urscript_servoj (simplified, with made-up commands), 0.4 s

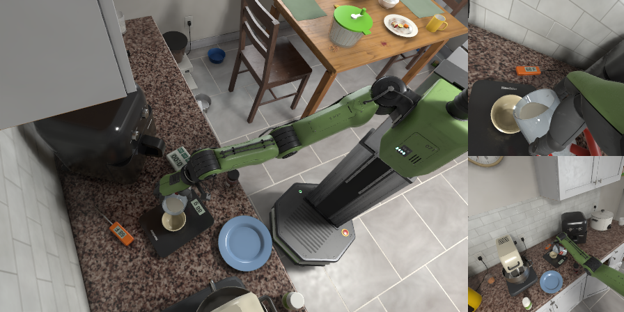R joints 59 23 48 -78 24, 703 -427 122, -3 7 -100, 76 -64 -7, 71, tips 14 4 125, 21 94 128, 5 88 126, -13 90 122. Torso joints 767. Camera 870 -135 1004, -42 -27 -87, -71 70 12
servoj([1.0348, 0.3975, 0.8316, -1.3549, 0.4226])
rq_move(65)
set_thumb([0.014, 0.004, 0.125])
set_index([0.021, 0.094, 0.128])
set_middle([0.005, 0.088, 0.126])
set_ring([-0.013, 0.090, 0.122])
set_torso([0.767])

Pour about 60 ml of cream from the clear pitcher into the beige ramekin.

servoj([1.1076, 0.3911, 0.6923, -1.2924, 0.2399])
rq_move(105)
set_thumb([0.017, 0.044, 0.119])
set_index([0.020, 0.081, 0.130])
set_middle([0.005, 0.074, 0.124])
